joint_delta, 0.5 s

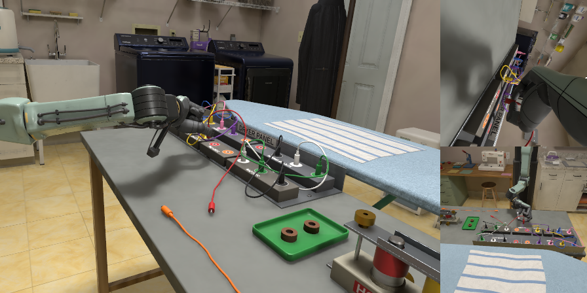R joints 18 -4 103 65 -59 -140, 622 4 84, 91 -4 -41, 8 99 7, 0, tips 21 40 129, 25 65 132, 8 55 76, -13 52 67. Torso joints 684. Base. Camera 183 -773 329, 50 81 -31, 86 -50 6

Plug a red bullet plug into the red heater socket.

R439552454459551522499t502512495i503488492m500500500r500499501 B500500500
